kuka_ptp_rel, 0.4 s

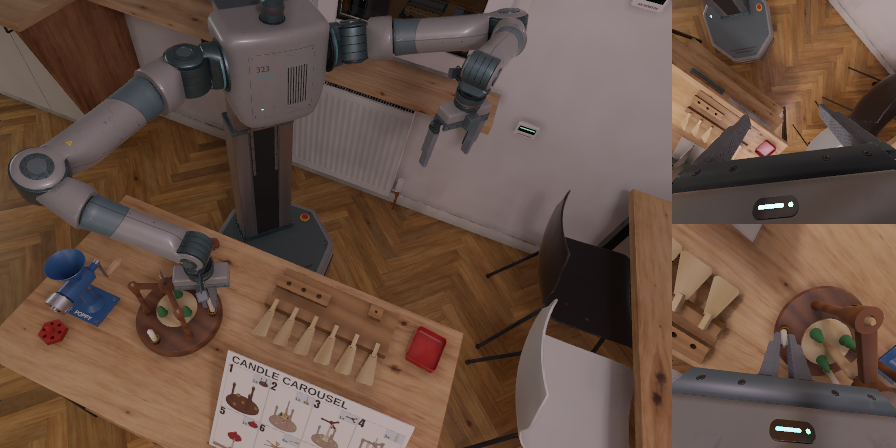R joints 86 62 -109 114 -101 71 72, 515 -366 98, 0 0 -100, -31 -95 0, 13. L joints 116 58 -96 117 109 -98 59, 500 317 405, 0 0 -100, 0 100 0, 128. Torso joints 784. Base. Camera 1081 -379 1185, -50 33 -80, 44 89 10

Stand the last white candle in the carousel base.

R: PTP_REL {A1 -0.87, A2 -0.28, A3 -0.15, A4 -0.55, A5 -0.63, A6 -0.74, A7 -0.01}
R: GRIP(9.0)
